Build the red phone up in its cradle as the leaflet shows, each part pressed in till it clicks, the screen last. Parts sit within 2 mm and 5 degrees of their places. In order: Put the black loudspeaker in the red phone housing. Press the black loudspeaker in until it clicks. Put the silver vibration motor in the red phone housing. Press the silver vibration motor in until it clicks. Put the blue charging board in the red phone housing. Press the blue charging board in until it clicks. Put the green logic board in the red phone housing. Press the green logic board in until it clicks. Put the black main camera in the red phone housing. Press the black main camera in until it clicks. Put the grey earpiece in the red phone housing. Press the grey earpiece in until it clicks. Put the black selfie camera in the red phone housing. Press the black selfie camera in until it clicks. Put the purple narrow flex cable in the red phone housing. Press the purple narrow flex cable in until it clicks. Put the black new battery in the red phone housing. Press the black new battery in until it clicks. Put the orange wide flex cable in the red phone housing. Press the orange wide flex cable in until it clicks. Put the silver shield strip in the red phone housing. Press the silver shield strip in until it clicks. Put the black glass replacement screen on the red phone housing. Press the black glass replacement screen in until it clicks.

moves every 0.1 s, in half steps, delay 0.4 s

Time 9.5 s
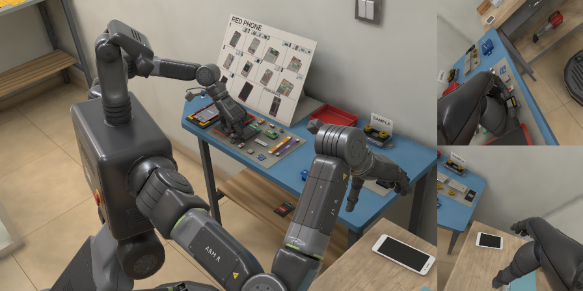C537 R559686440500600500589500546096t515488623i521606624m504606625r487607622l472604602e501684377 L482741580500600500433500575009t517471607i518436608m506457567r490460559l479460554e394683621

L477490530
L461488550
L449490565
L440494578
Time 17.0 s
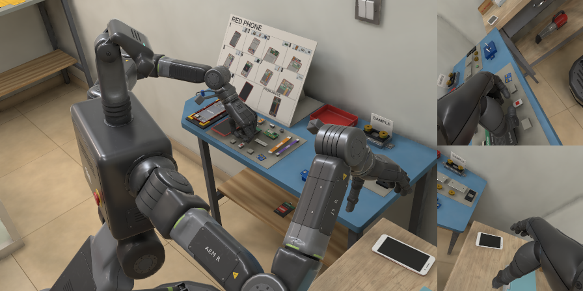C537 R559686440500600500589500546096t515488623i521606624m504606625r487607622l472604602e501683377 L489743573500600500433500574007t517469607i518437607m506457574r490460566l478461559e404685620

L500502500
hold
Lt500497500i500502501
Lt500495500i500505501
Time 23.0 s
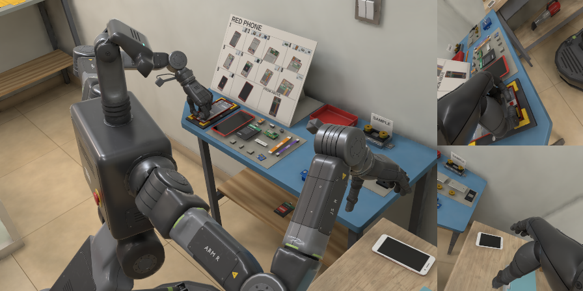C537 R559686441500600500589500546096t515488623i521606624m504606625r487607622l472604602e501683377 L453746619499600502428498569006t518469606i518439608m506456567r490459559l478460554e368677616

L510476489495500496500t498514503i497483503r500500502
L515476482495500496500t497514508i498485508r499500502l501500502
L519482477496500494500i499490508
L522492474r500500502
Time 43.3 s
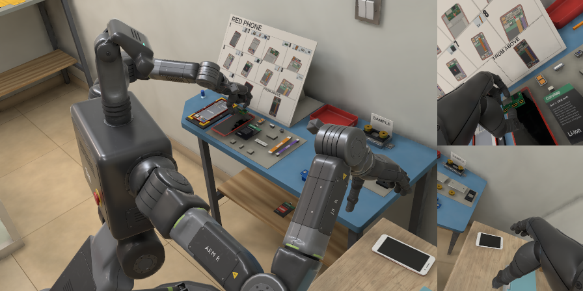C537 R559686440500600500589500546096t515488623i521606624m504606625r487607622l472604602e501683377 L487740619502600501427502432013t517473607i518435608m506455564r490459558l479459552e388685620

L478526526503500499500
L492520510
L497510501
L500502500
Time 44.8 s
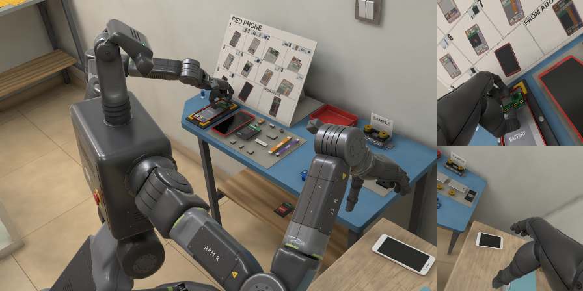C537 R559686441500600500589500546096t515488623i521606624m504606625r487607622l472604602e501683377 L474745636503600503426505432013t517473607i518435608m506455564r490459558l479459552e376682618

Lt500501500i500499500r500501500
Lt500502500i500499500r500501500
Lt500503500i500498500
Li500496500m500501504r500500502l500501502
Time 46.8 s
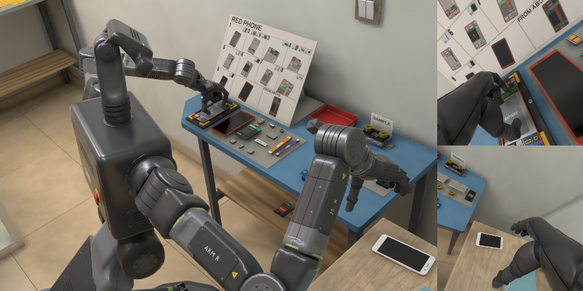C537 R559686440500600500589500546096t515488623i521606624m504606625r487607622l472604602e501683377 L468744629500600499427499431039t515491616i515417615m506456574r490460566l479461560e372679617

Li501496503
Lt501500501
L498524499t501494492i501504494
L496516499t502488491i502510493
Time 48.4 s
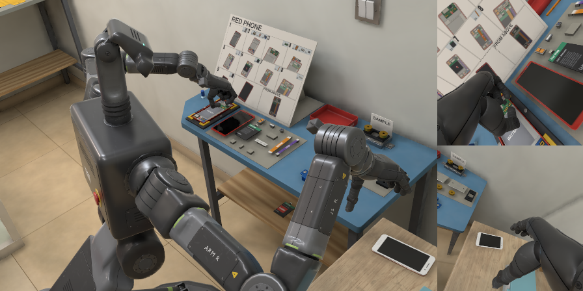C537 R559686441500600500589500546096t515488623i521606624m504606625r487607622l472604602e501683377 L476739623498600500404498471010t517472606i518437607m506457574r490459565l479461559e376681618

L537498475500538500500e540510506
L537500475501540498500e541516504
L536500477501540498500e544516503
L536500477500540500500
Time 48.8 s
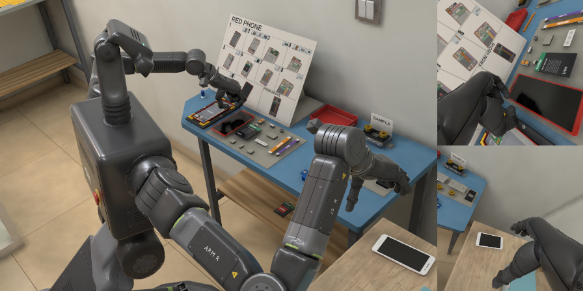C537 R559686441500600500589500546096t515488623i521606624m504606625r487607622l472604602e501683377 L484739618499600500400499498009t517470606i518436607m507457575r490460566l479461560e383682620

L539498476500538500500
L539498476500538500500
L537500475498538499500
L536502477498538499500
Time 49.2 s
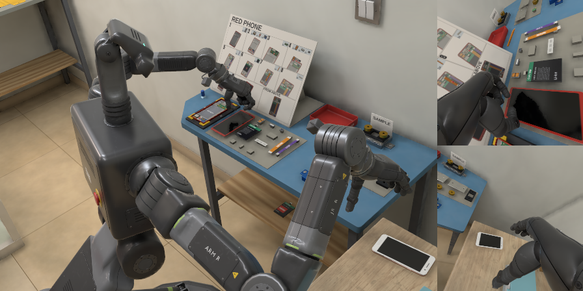C537 R559686441500600500589500546096t515488623i521606624m504606625r487607622l472604602e501683377 L492740614499600500403499525010t517471607i518435607m507457575r490460566l479461560e392686620

L534504476501538498500
L533504478501538498500
L530504481500538500500
L525504483500540500500
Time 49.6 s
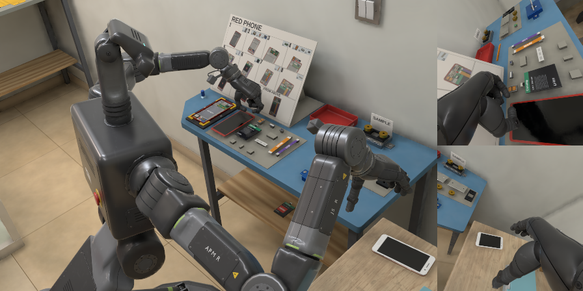C537 R559686441500600500589500546096t515488623i521606624m504606625r487607622l472604602e501683377 L499740609499600500412500547010t517471607i518435607m507457575r490460566l479461560e401688620

L515502488500532500500
hold
hold
hold
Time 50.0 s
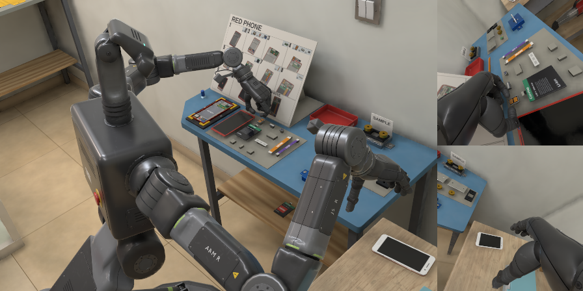C537 R559686441500600500589500546096t515488623i521606624m504606625r487607622l472604602e501683377 L506741605500600500430500571010t517471607i518435607m507457575r490460566l479461560e415692618

hold
hold
hold
L497498501
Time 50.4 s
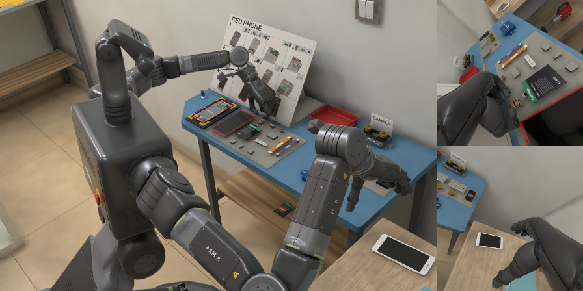C537 R559686440500600500589500546096t515488623i521606624m504606625r487607622l472604602e501683377 L507741604500600500435500576010t517471607i518435607m507457575r490460566l479461560e417692617

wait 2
L498510499501496498500
L501522498501494498500e496502501
L501526498
L500518500
L498512499500498500500
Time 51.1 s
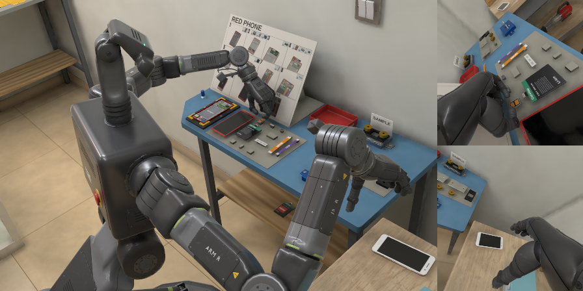C537 R559686440500600500589500546096t515488623i521606624m504606625r487607622l472604602e501683377 L507742605500600500434500575010t517471607i518435607m507457575r490460566l479461560e417692617

L498506499
hold
hold
Lt500497500i500502501
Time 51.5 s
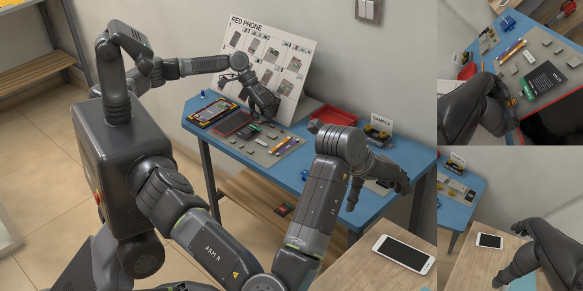C537 R559686441500600500589500546096t515488623i521606624m504606625r487607622l472604602e501683377 L507746605500600500433500574010t517471607i518435607m507457575r490460566l479461560e417693617

Lt500495500i500504501
Li500505500
Li501506500
Li501506500
Lt500501499i500502499m500500499
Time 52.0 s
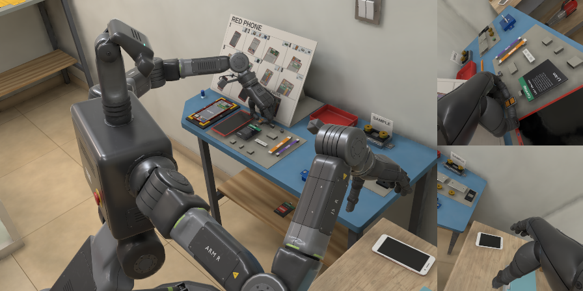C537 R559686441500600500589500546096t515488623i521606624m504606625r487607622l472604602e501683377 L507747604500600500432500574007t517469607i518437608m507457575r490460566l479461560e417694617

Lt501498498i501503497m500500497r500500497l500500497
Ll501500497
Lt501495498i501504498m500500497r500500497
L498492499m500500497r500500497l501499498
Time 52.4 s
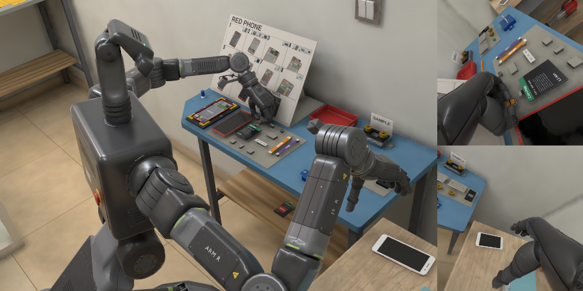C537 R559686440500600500589500546096t515488623i521606624m504606625r487607622l472604602e501683377 L507746604500600500432500574004t517468607i518441609m507457575r490460566l479461560e417693617

L498484499m500500497l500500498
L498474499m500500497r500500497l500500498
L497470501m500500497r500500497l500500498
L497478501
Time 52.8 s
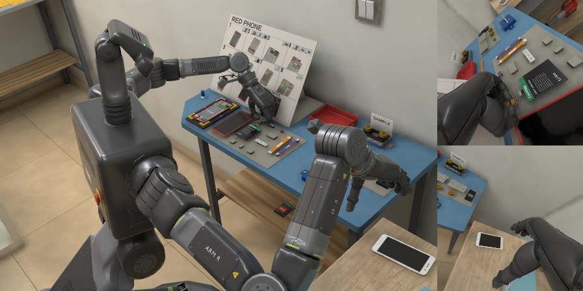C537 R559686441500600500589500546096t515488623i521606624m504606625r487607622l472604602e501683377 L507747605500600500432500574004t518467606i519441608m507456571r490460563l479461557e417693617

Lm500500497r499499498l500499498
hold
hold
L487492512m500499499r500498499l500499499
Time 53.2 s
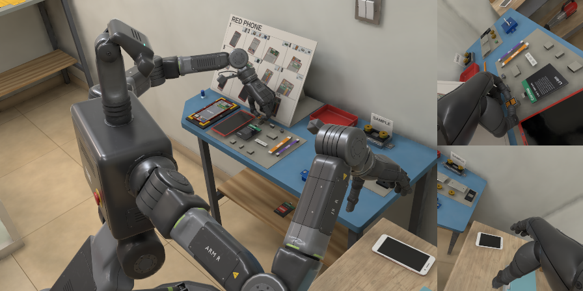C537 R559686440500600500589500546096t515488623i521606624m504606625r487607622l472604602e501683377 L507742605500600500432500574004t518467607i519441608m507456567r491460559l479460554e417692617

L473488528
L455488548
L444490561500502500500
L434494572
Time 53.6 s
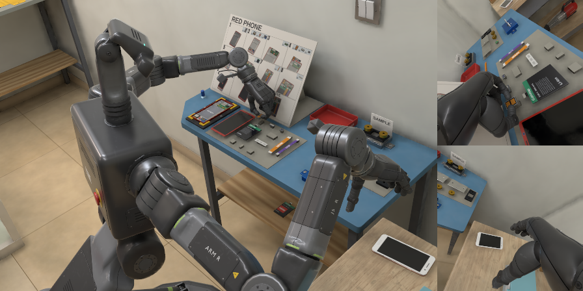C537 R560686440500600500589500546096t515488623i521606624m504606625r487607622l472604602e501683377 L507741605500600500432500574004t518467607i519441608m507456565r490459558l478459552e416692617

L430498577e454488509
L427498578e452484508
L429496579502500501500
L429498579
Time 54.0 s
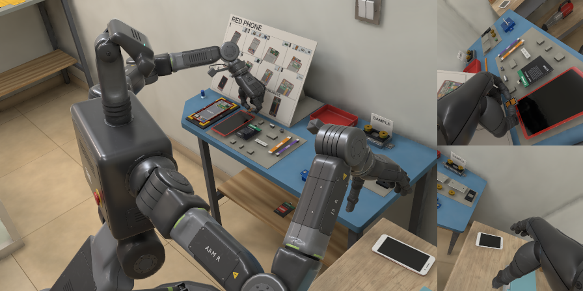C537 R559686441500600500589500546096t515488623i521606624m504606625r487607622l472604602e501683377 L496740616500600500433500574004t518467607i519441608m507455564r490457557l478459552e408690619

L430502577501502503500
L438510567
L449518552
L470524532
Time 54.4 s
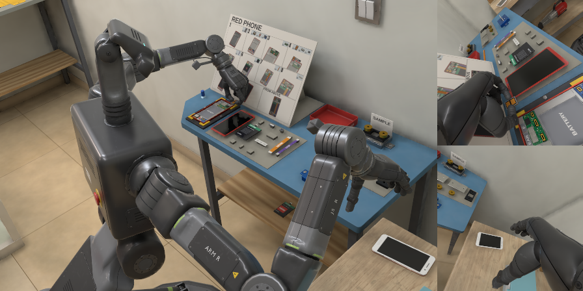C537 R559686441500600500589500546096t515488623i521606624m504606625r487607622l472604602e501683377 L482740632500600501433499574004t518467607i519441608m507455564r490457557l478459552e399688620

L486524516502500501500
L494516504
hold
hold
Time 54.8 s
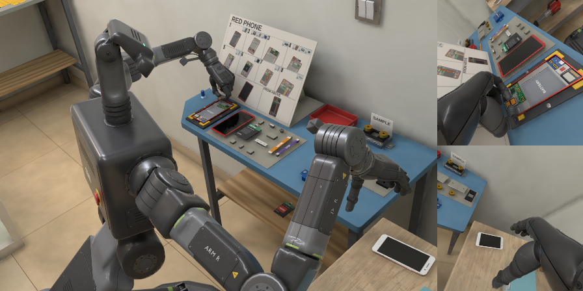C537 R559686441500600500589500546096t515488623i521606624m504606625r487607622l472604602e501683377 L472742642499600501433499575004t518467607i519441608m507455564r490457557l478459552e396688620

hold
hold
L501498498
hold
L501496498
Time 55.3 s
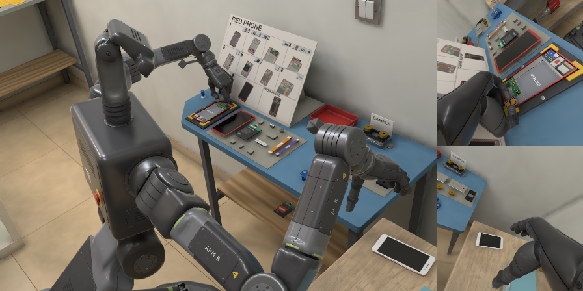C537 R559686441500600500589500546096t515488623i521606624m504606625r487607622l472604602e501683377 L471745643499600501433498575004t518467607i519441608m507455564r490457557l478459552e396689620

hold
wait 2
L500504500502502501500
L502506501t500497499i500503499
L502506501t500499500i500501500
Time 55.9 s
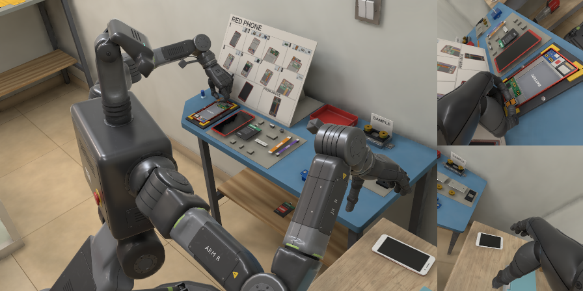C537 R559686441500600500589500546096t515488623i521606624m504606625r487607622l472604602e501683377 L471745643499600501433498575004t518467607i519441608m507455564r490457557l478459552e396689620

Lt500501500i500499500
Lt500502500i500498500
Lt500503500i500497500
Lt500503501i500497500
Lt500503500
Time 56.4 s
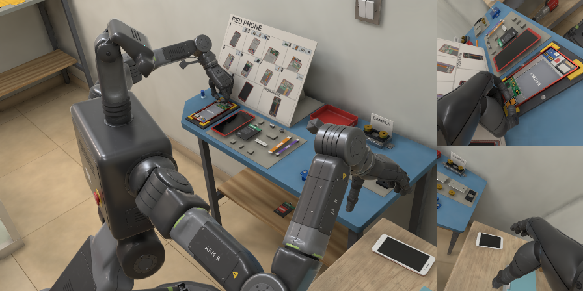C537 R559686441500600500589500546096t515488623i521606624m504606625r487607622l472604602e501683377 L472746644499600502434497575004t518467607i518441608m507455564r490457557l478459552e397689620

hold
L499496497t500504500i500498500
L501486496498500499500t499508500i499491499m500501504r500500502l500500502
L505476491497500497500t498512501i498486499m500501507r500503504l501502505
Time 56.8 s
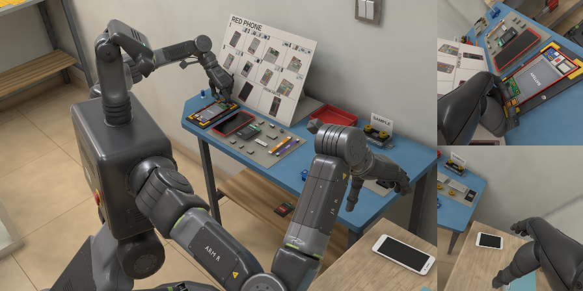C537 R559686441500600500589500546096t515488623i521606624m504606625r487607622l472604602e501683377 L472746644499600502434497575008t518470606i518437608m507455564r490457557l478459552e397689620

L514474478495500496500t496515507i497483505m500501507r500503504l500501504
L521482465495500496500t498512508i498487509m500500506r500501503
L521490465495500496500r500500502l500500502e500496500
L516498474495500496500t499503503r500500502e500496500
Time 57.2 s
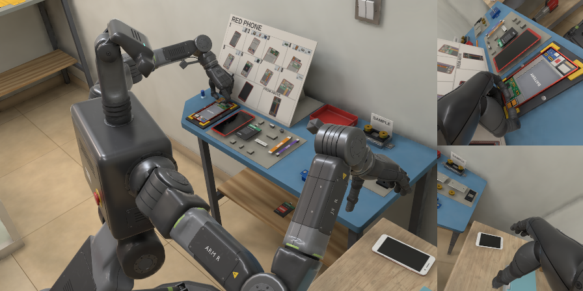C537 R559686441500600500589500546096t515488623i521606624m504606625r487607622l472604602e501683377 L472745643499600502434498575017t517476606i518432608m507456566r490458558l478459553e397689620

L507504487r500500502
L501514496t500501501r500500502l500500501
L496524499r500500502l500500501
L494532500r500500502
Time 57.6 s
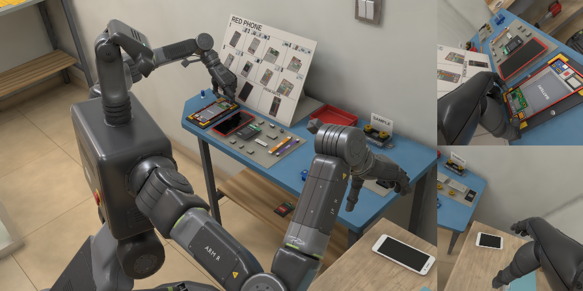C537 R559686441500600500589500546096t515488623i521606624m504606625r487607622l472604602e501683377 L476742638501600499434502575038t515489614i515416616m507457573r490460562l478460556e397689620

L494532500
L496530501t502501502l501501501
Lt503502502
Lt504503503
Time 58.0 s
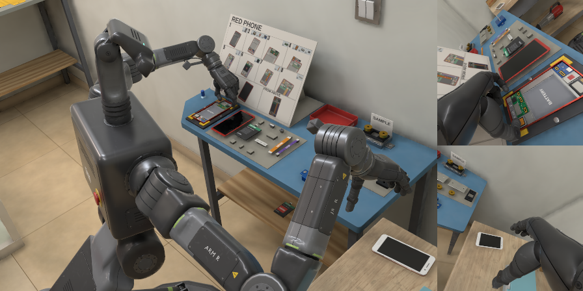C537 R559686440500600500589500546096t515488623i521606624m504606625r487607622l472604602e501683377 L477744636503600498434503575039t514490614i515416616m507456574r490460565l478460558e397689620

hold
L498516499t503495494i500505492
L499496497t503489493i501511491
L512478483t503488494i501511493
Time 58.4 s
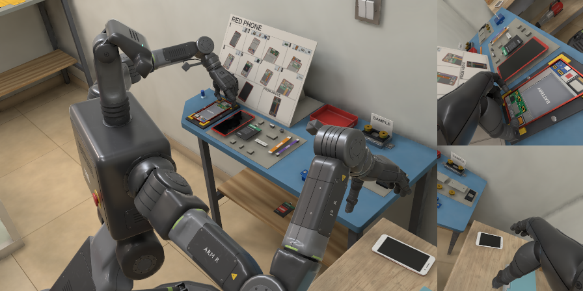C537 R559686440500600500589500546096t515488623i521606624m504606625r487607622l472604602e501683377 L476744636503600500434502575037t513489613i515416616m507457574r490460566l479461559e397689620

L537464462498502499500t502491497i502510498
L556470439t500498499i500502499
L567484426t501490497i502509496m500500498r500500498l500500498
L572494424t500501500i500502500m500500501r500500501l500500501e544504497
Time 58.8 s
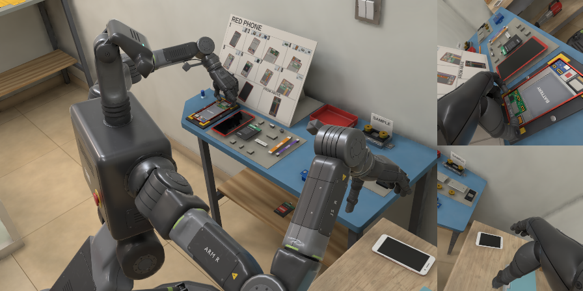C537 R559686441500600500589500546096t515488623i521606624m504606625r487607622l472604602e501683377 L477744636502600498434502575027t516482608i516424609m507457574r490460566l479461559e397689620

L572498424502500501500t501500500r500500501l500500501
L572498424t500499500i500503500m500500501r500500501l500500501
L572498424t501487496i502513495m500500497r500500497l500500498
L569500425t500499500i500501500m499500500r500500499l500500499
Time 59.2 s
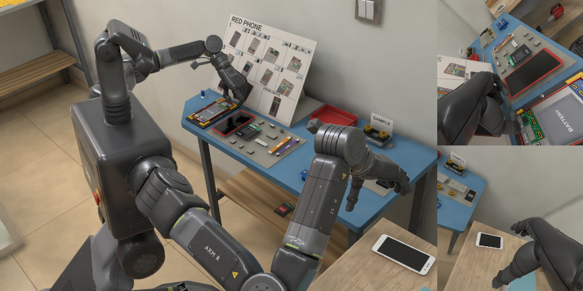C537 R559686440500600500589500546096t515488623i521606624m504606625r487607622l472604602e501683377 L486740626501600498435502576017t516476606i517431607m507456573r490460566l479461559e402689620

L568502429502500501500t500503501i499495502l500500501
L559506436m500500502r500500502l500500501e557502482
L548506449e548500485
L529506468
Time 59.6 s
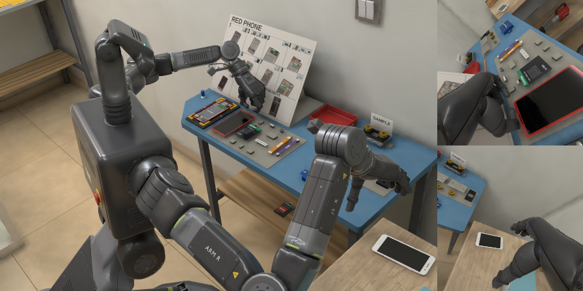C537 R559686441500600500589500546096t515488623i521606624m504606625r487607622l472604602e501683377 L503740609501600499435501576004t517468604i519440605m507457573r490460565l479461559e416691618

L512502485i500499500
hold
L497498501500502500500
hold
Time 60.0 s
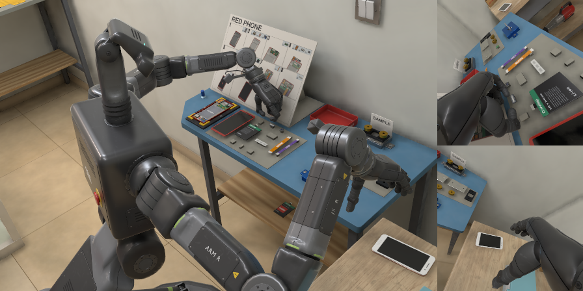C537 R560686440500600500589500546096t515488623i521606624m504606625r487607622l472604602e501683377 L515741598500600500435500576014t517474606i517433608m506457574r490460566l478461560e425692615

L498498499
hold
hold
hold
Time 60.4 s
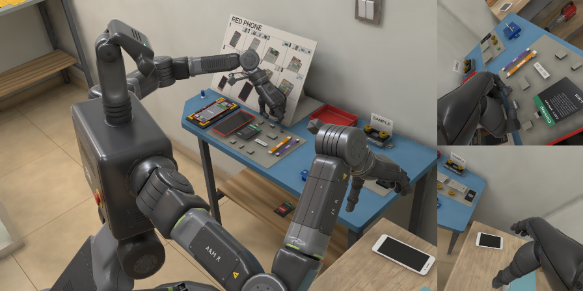C537 R559686440500600500589500546096t515488623i521606624m504606625r487607622l472604602e501683377 L516741597500600500436500576014t517474606i517432608m506457574r490460566l478461560e426692614

L495500502
hold
hold
hold
L501508498501496498500
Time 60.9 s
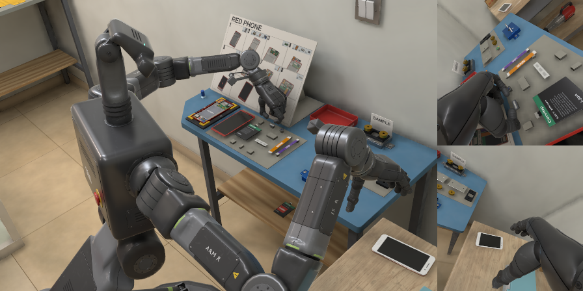C537 R559686440500600500589500546096t515488623i521606624m504606625r487607622l472604602e501683377 L516741597500600500436500577014t517474606i517432608m506457574r490460566l478461560e426692614

L503520499501494498500
L503524499
L502518501500498500500
L500510500
L497506501
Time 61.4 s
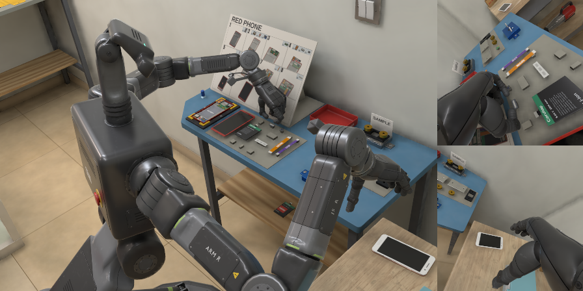C537 R559686440500600500589500546096t515488623i521606624m504606625r487607622l472604602e501683377 L516743597500600500434500576014t517474606i517432608m506457574r490460566l478461560e425693614

hold
hold
hold
Lt500495500i500505500
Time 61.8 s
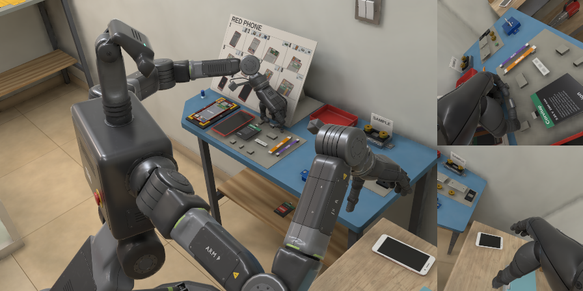C537 R560686440500600500589500546096t515488623i521606624m504606625r487607622l472604602e501683377 L516746597500600500433500575014t517474606i517432608m506457574r490460566l478461560e426694614

hold
hold
Li500505500
Lt500503500i500501500
Lt500501499i500503498m500500499r500500499l501500499
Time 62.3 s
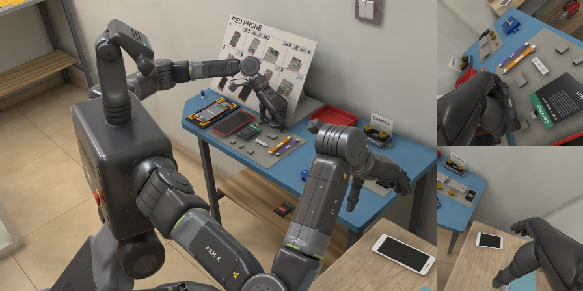C537 R559686440500600500589500546096t515488623i521606624m504606625r487607622l472604602e501683377 L516747597500600500433500575011t517472606i517434608m506457574r490460566l478461560e426695614

Lt501498499i501503498m500500497r500500497l501500497
Lt501496499i501504499
Lm500500497r500500497
Lt500497499m500500497r500500497l500500498
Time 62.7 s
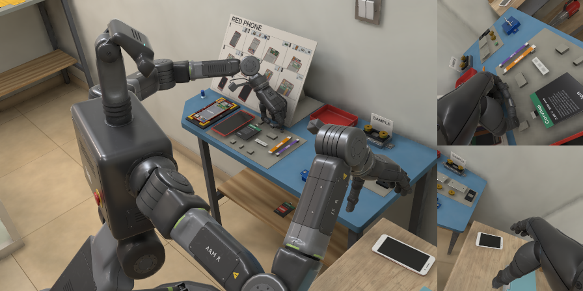C537 R559686440500600500589500546096t515488623i521606624m504606625r487607622l472604602e501683377 L516747597500600500433500575009t517471606i518437608m506457574r490460566l478461560e426695614

L498496499m500500497r500500497l500500498
L498490499m500500497r500500497l501499498
L498480499m500500497r500499497l501499498
L497470501
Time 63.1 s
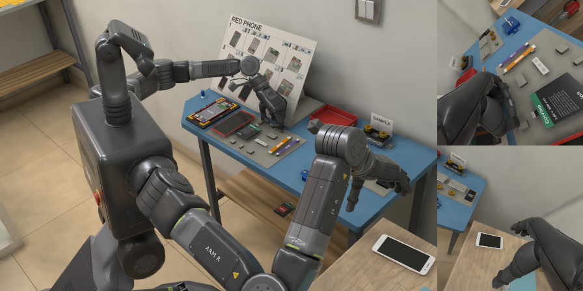C537 R559686440500600500589500546096t515488623i521606624m504606625r487607622l472604602e501683377 L516747597500600500433500575008t518470606i518438608m507457571r490460563l479461557e426694614

L497472501i501505497m500499497l500499498
hold
Lr499499499
hold
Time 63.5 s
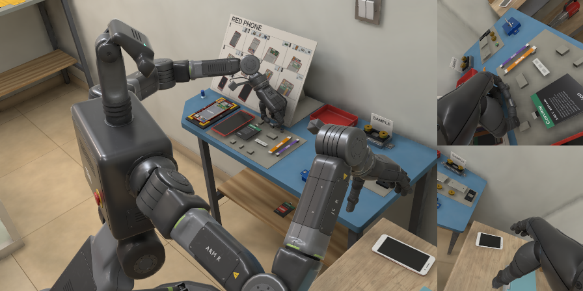C537 R560686441500600500589500546096t515488623i521606624m504606625r487607622l472604602e501683377 L516744597500600500433500575008t518470607i518438608m507457567r490460559l479460554e425693614

L498498499
L495496502
L484492515i500504498r500499499
L471488532
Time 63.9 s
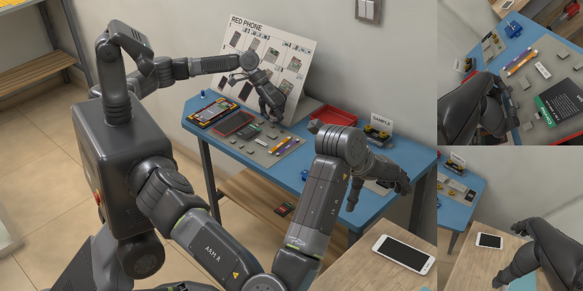C537 R559686440500600500589500546096t515488623i521606624m504606625r487607622l472604602e501683377 L516742597500600500433500575009t518470607i518438608m507456565r490459558l479459552e425693614

L454488551
L439490569e449486518
L427496580e440486519
L422498587e441488515
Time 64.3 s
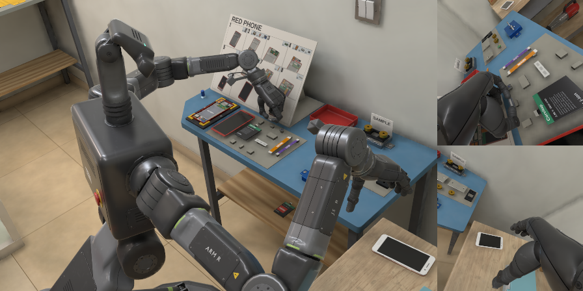C537 R560686440500600500589500546096t515488623i521606624m504606625r487607622l472604602e501683377 L515741599500600500433500575009t518470607i518438608m507456564r490458558l479459552e425692615

L420500588499500502500e443492511
L421498589e450490510
L421498589
L425500586
